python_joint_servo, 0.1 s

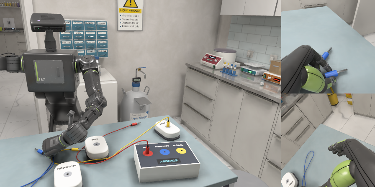R joints 104 55 -63 123 -104 91 -42, 468 -154 365, 43 70 -57, 66 -68 -32, 96, tips 15 -12 123, 21 106 124, 4 106 125, -13 107 122, -28 104 102. L joints 61 15 -39 41 90 -102 -47, 507 115 14, -57 -12 -81, -21 98 0, 3, tips 17 -34 124, 16 -59 125, 7 -44 67, -9 -40 59, -21 -40 54. Torso joints 408. Base. Camera 1367 416 608, -93 9 -35, 9 100 3
right.servo_j([1.813, 0.962, -1.096, 2.144, -1.806, 1.583, -0.732])
right.gripper.move(0.096)
right.move_thumb(0.015, -0.012, 0.123)
right.move_index(0.021, 0.106, 0.124)
right.move_middle(0.004, 0.106, 0.125)
right.move_ring(-0.013, 0.107, 0.122)
right.move_little(-0.028, 0.104, 0.102)
left.servo_j([1.058, 0.269, -0.682, 0.723, 1.571, -1.784, -0.828])
left.gripper.move(0.003)
left.move_thumb(0.017, -0.034, 0.124)
left.move_index(0.016, -0.059, 0.125)
left.move_middle(0.007, -0.044, 0.067)
left.move_ring(-0.009, -0.040, 0.059)
left.move_little(-0.021, -0.040, 0.054)
torso.move(0.408)
base.move(0.000, 0.000, 0.000)

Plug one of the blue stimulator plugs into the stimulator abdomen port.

left.servo_j([1.060, 0.270, -0.681, 0.723, 1.571, -1.785, -0.827])
left.gripper.move(0.000)
left.move_thumb(0.016, -0.048, 0.119)
left.move_index(0.017, -0.046, 0.120)
left.move_middle(0.007, -0.044, 0.065)
left.move_ring(-0.010, -0.040, 0.058)
left.move_little(-0.021, -0.041, 0.053)
